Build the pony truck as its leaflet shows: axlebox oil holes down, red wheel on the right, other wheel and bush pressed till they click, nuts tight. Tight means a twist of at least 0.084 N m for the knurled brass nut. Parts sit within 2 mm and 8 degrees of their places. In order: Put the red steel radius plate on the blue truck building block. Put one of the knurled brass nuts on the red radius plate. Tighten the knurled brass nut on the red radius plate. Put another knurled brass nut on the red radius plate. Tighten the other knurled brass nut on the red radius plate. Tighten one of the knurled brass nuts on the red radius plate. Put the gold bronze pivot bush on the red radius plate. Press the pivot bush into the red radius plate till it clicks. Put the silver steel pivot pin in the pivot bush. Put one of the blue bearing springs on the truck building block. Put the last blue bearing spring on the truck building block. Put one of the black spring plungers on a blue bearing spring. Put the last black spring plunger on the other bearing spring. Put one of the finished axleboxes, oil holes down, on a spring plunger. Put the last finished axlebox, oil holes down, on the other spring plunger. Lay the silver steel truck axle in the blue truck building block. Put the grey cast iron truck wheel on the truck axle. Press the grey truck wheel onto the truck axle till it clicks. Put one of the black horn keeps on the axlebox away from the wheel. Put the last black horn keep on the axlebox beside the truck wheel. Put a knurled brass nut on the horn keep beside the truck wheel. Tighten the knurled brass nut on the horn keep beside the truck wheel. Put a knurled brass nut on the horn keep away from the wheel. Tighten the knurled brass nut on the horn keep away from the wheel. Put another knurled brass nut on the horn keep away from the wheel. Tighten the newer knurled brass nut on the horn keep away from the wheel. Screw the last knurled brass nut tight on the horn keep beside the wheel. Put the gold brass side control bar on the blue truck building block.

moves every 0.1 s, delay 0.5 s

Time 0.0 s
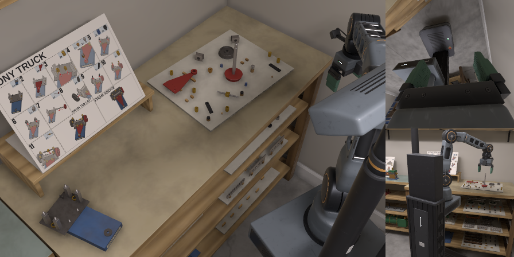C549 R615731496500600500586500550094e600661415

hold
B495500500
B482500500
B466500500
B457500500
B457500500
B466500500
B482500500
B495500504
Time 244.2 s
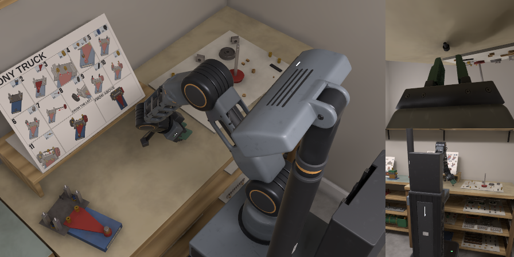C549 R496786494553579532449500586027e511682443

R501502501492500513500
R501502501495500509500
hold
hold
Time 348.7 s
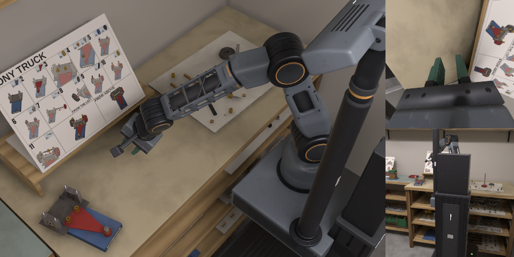C549 R458749452458588521426453548026e555666447

R533493524489527496500
R533493525490527496500
R532494525491527496500
R532494524491528495500
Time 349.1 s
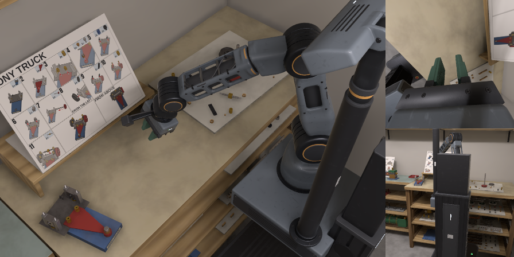C549 R472746462467593516449468580026e565663450

R532494524492528495500
R533494525493528495500
R533493525493528494500
R533494525494528494500
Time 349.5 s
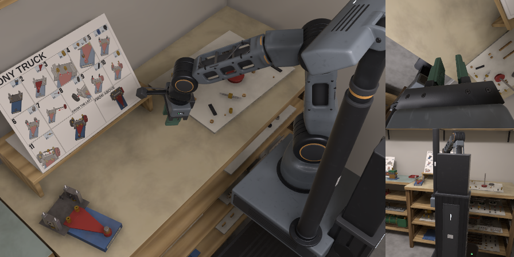C549 R486743472477597512484484597026e574661451

R533494525495527494500
R534495526496524494500
R535495527497519495500
R532497526499512496500
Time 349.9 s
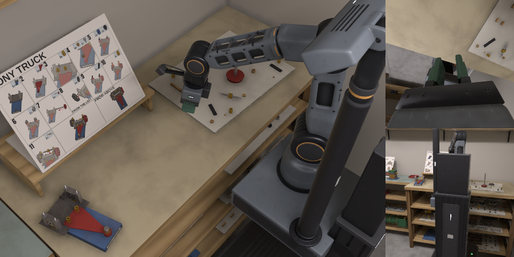C549 R500740482486599507523496597026e581660451

R528498523500506498500
R520499517
R512500510
R505501504
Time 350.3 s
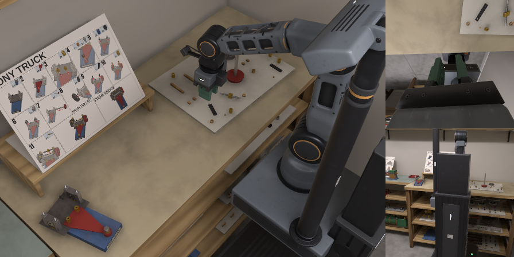C549 R514738492496600502558501581026e585660449

hold
R500500501500500499500
hold
hold
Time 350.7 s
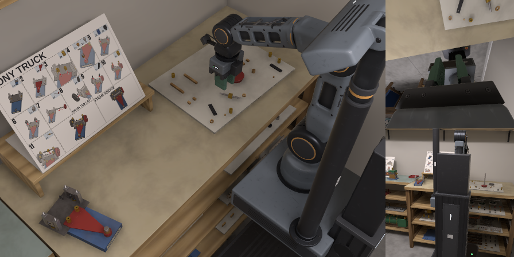C549 R525737501499600500568501574026e587660448

B499500500
B493500500
B481500500
B468500500
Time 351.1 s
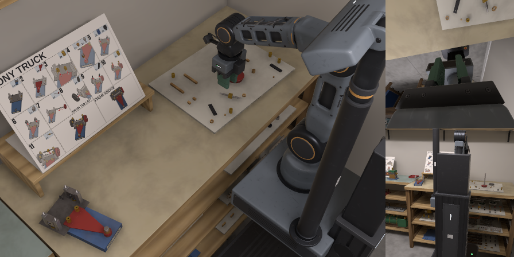C549 R528737502500600500567500574026e587660448

B455500500
B446500500
B439500501
B437500501
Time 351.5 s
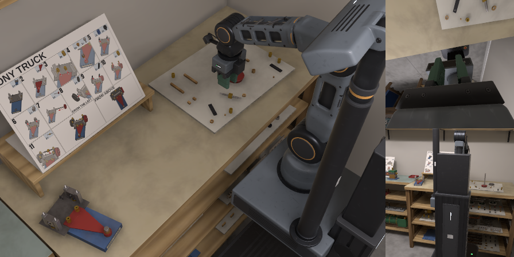C549 R528737502500600500567500574026e587660447

B436500500
B440500500
B446500500
B456500500
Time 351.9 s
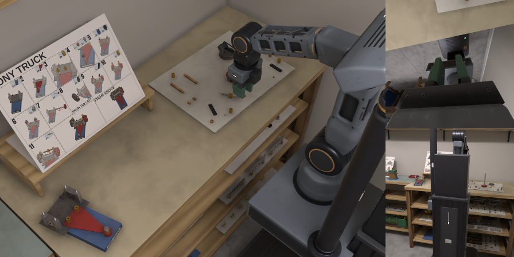C549 R541737490500600500567500574026e600660435

B468500500
B482500500
B494500502
B500500507
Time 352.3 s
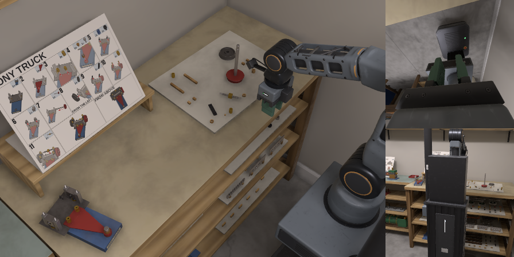C549 R561737472500600500567500574026e619660417

B501500516
B500500526
B500500535
B500500543
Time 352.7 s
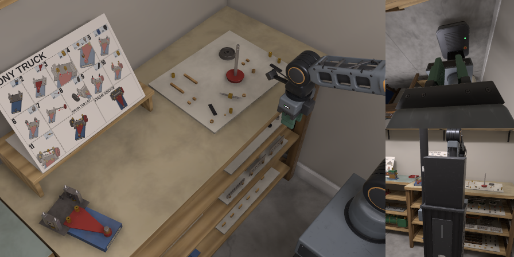C549 R571737462500600500567500574026e630660408

B500500550
R500500499 B500500557
B500500564
B500500570
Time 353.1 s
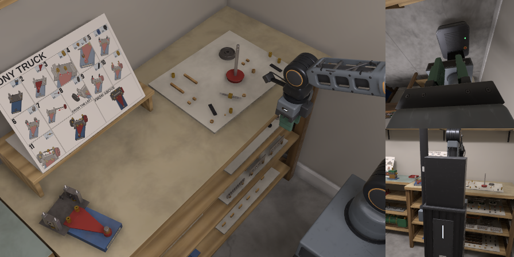C549 R569737460500600500564500577026e630660407

B500500575
B500500579
B500500582
B500500584
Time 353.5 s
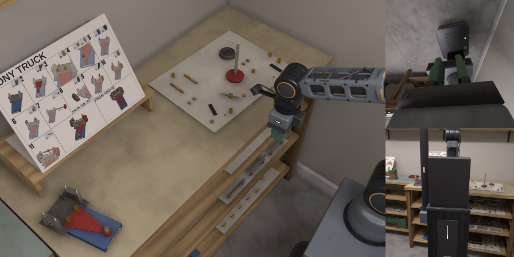C549 R561737449500600500553500585026e629660406

R500500499 B500500585
B500500586
B500500586
B500500583
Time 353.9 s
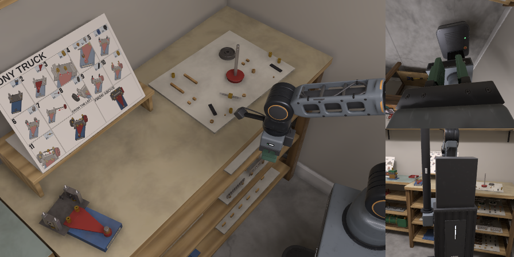C549 R553737433500600500536500593026e628660403

B500500580
B500500576
B500500571
B500500566
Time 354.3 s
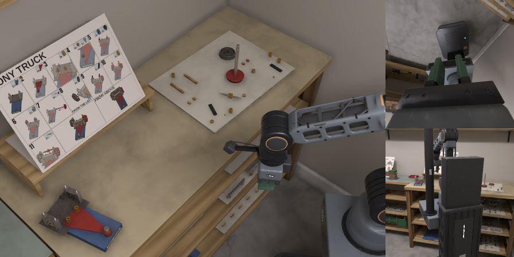C549 R547737411500600500513500599026e627660400

R499500501 B500500559
B500500552
B500500544
B500500537
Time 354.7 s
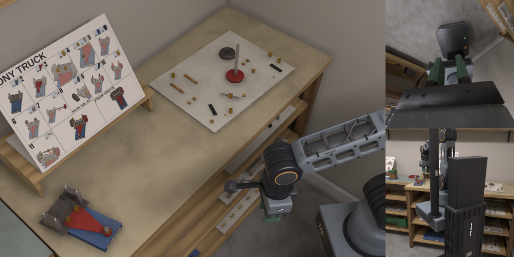C549 R547737386500600500486500599026e627660397

B500500528
B500500519
B500500509
R500500501 B501500500
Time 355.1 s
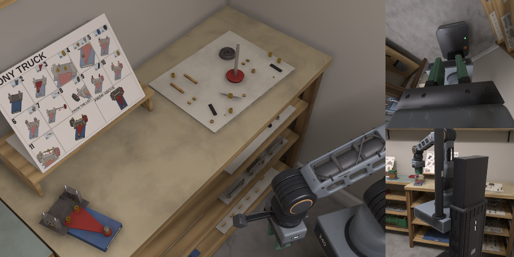C549 R551737370500600500469500595026e627660395

B504500490
B508500480
B513499470
R499500500 B517499462
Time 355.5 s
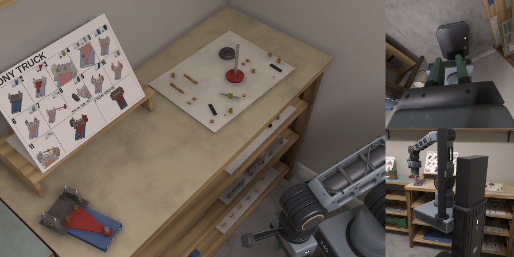C549 R554737363500600500460500592026e628660394

B520499455
R499500501 B524499448
B527498439
B530498433
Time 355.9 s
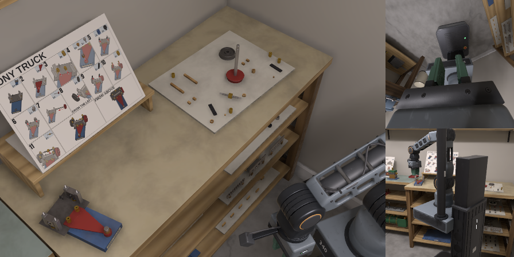C549 R552737364500600500462500593026e626660394

B533498428
B535497425
B536497420
B537497418
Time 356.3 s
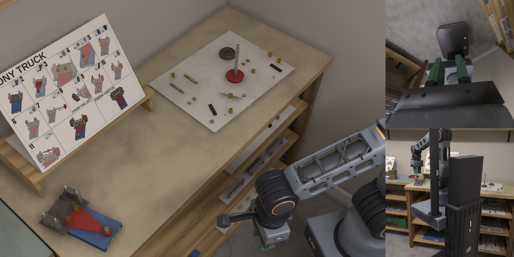C549 R540737373500600500474500597026e618660393

B538497418
B539497416
R500500501 B538497417
B537497419
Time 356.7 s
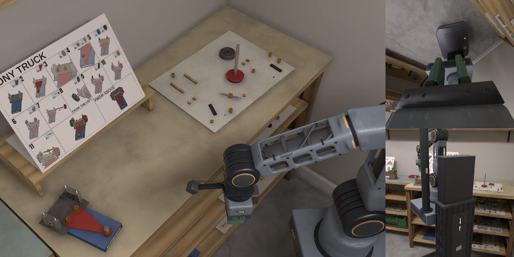C549 R523737390500600500495500600026e604660393

B536497421
B534497426
B532497431
B529498437
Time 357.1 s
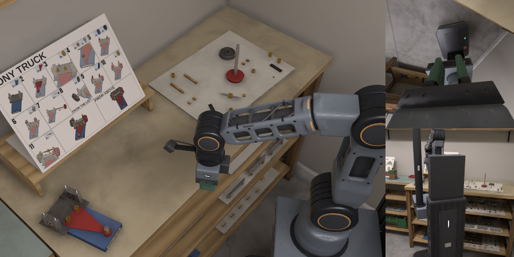C549 R509737414500600500520500598026e588660397

B526498444
B523498451
B519499458
R500500499 B515499467
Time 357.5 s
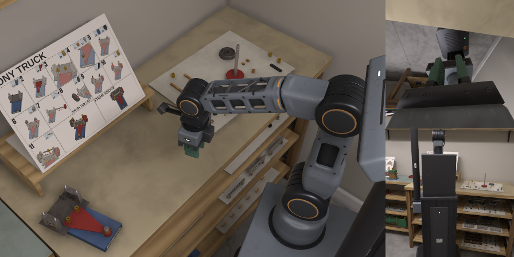C549 R502737437500600500540500592026e575660405

B511499475
B507499483
hold
R500499499
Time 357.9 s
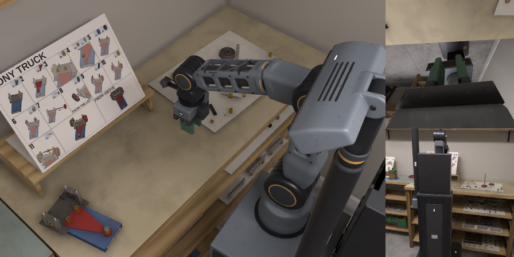C549 R500737460500600500557500582026e566660413

hold
hold
hold
hold
